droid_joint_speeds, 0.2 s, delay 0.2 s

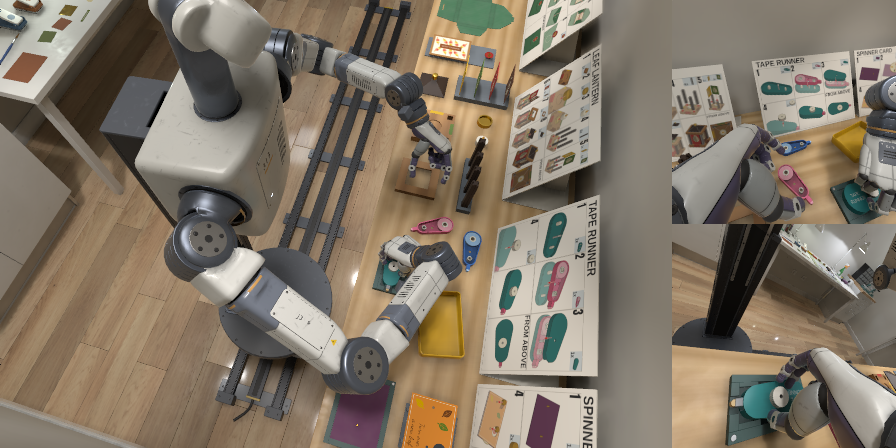R joints 59 22 -89 82 101 -72 -89, 410 -14 849, 0 -1 -100, -78 62 0, 37, tips 15 21 125, 25 73 126, 6 72 125, -10 42 59, -22 41 54. L joints 1 49 -11 126 56 -56 41, 457 187 999, -1 -56 -83, -100 7 -3, 43, tips 15 -7 124, 15 -86 126, 6 -44 75, -10 -40 66, -21 -39 60. Torso joints 795. Base. Camera 344 -465 1942, -9 44 -89, 98 19 0

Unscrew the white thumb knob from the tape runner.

[-0.45, 0.36, 0.30, 0.66, -1.51, 0.62, 2.38, 0.62, 0.000, 0.000, 0.000, 0.000, 0.000, 0.000, 0.000, 0.000, 0.000, 0.000, 0.003, 0.010, -0.005, 0.004, 0.001, 0.00, 0.00, 0.00, 0.01, 0.00, 0.00, 0.00, 0.55, 0.000, 0.000, 0.000, 0.000, 0.000, 0.000, 0.000, 0.000, 0.000, 0.000, 0.000, 0.000, 0.000, 0.000, 0.000, 0.000, 0.000, 0.000, 0.00]
